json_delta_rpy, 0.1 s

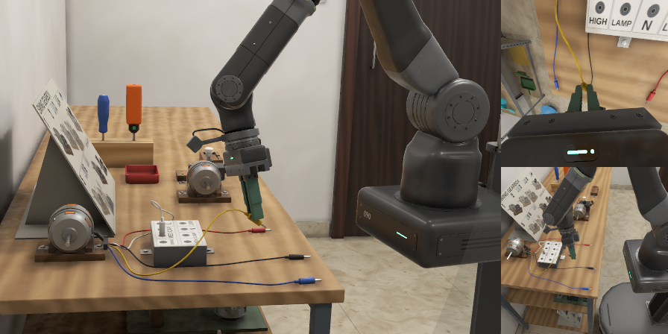R 423 -43 93, -14 27 -95, -1 -96 -27, 9. Camera 896 1153 484, -35 -91 -23, -94 35 4

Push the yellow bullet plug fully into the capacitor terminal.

{"arm": {"position": {"x": 8.1, "y": -7.3, "z": 4.5}, "rotation": {"roll": 0.2, "pitch": -4.3, "yaw": 0.0}, "grip": 0.00}}
